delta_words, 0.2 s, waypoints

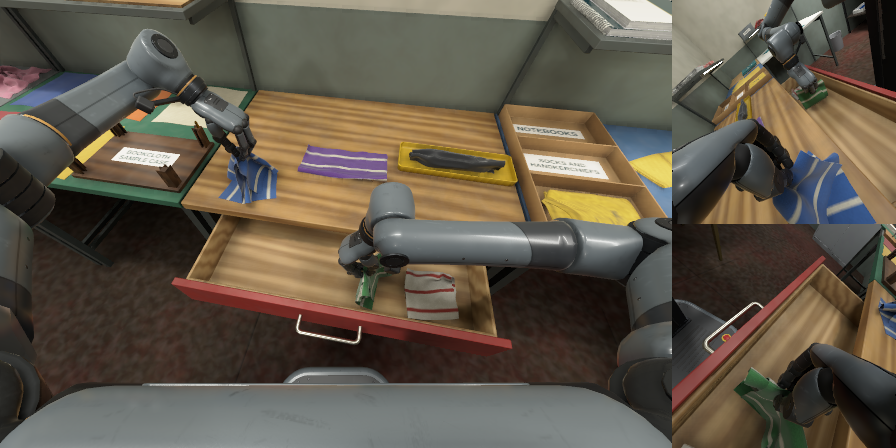R 71 553 252, 39 92 -6, -91 39 15, 0, tips 18 40 122, 24 56 124, 6 52 123, -14 43 56. L -237 407 495, 0 100 0, -98 0 18, 0, tips 17 -43 121, 24 -58 124, 6 -54 123, -14 -42 56. Base. Head 0 55. Camera 1305, 0 82 57, 100 0 0

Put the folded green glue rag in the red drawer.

R left 10 down 10 away 1 tipnear 1 tipright 2t501514494i499491497m500495497r500500500 L right 0t502489496i499508497m500505497r500500501 B500500500
